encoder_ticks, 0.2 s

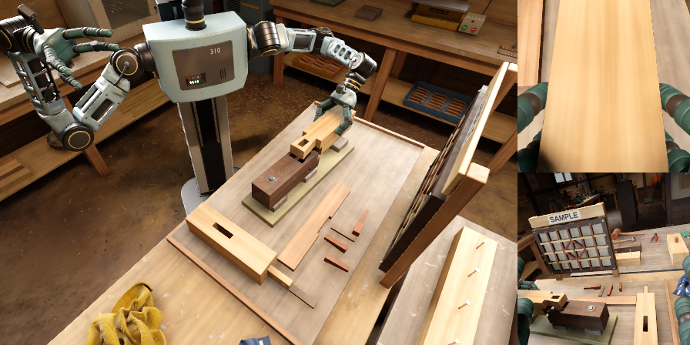R joints 26 48 53 134 -69 89 -72, 327 -288 504, 72 69 -7, 67 -71 -22, 112, tips 19 -66 131, 19 66 131, -19 66 131, -19 -66 131. L joints 134 113 -128 117 -67 75 -148, 388 343 168, 29 -62 -73, -91 -42 0, 68, tips 19 42 131, 19 -42 131, -19 -42 131, -19 42 131. Torso joints 667. Base. Camera 1024 -178 807, -62 25 -75, 38 93 0
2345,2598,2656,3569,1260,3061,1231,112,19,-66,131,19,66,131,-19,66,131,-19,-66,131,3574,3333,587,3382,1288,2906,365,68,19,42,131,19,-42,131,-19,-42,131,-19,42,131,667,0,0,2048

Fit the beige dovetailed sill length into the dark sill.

2345,2597,2657,3569,1261,3062,1231,112,19,-66,131,19,66,131,-19,66,131,-19,-66,131,3573,3332,587,3380,1289,2906,364,53,19,12,125,19,2,118,-19,3,118,-19,-3,118,667,0,0,2048
